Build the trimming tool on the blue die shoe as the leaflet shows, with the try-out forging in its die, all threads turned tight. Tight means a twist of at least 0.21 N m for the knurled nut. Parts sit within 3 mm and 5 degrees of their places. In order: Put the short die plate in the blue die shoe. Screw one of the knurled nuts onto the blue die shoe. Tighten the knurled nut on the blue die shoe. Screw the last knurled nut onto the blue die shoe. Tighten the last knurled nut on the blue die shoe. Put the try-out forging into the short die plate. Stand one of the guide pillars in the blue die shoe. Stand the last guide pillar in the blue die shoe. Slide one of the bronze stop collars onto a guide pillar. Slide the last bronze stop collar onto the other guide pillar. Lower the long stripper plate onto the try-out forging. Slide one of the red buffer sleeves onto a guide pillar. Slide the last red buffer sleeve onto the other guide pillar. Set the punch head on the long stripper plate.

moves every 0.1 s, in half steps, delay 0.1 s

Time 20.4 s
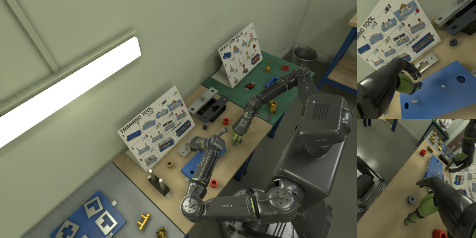C552 R573774423500600500432500427096t515488623i524605624m506606625r490540566l479539560e654711476 L513764398500600500575500434006t515464624i524442626m507443626r490460566l479461560e503724311

L501498497t500499500i500502500m500501500
L492502506t500516500i500484500m500484500
L482508521500498500500t500528500i501473500m500474500
L466518539500496500500t500533500i500467500m500469500
L451526553500494500500i500478499m500477499
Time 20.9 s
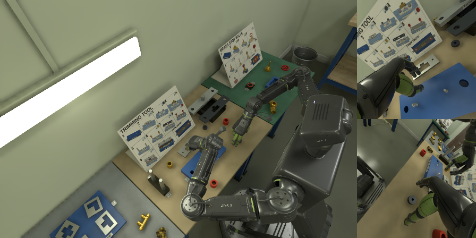C552 R574774423500600500432500427096t515488623i524605624m506606625r490540566l479539560e654711476 L510766401500600499576499435040t515481625i524425626m507426626r490460566l479461560e503724312

L448530555500494500500
L454530550501494502500
L467532536
L483534518e506510515
L494526506
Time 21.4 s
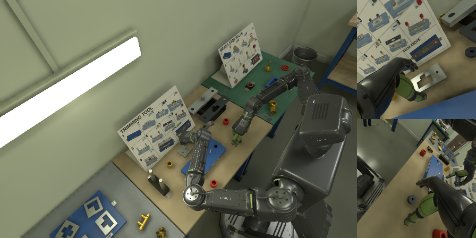C552 R574774423500600500432500427096t515488623i524605624m506606625r490540566l479539560e654711476 L498775414500600499579499438074t515498625i524409625m507408625r490460566l479461560e505728323

hold
hold
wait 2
L501500497
L501504497502500499500
L501506497
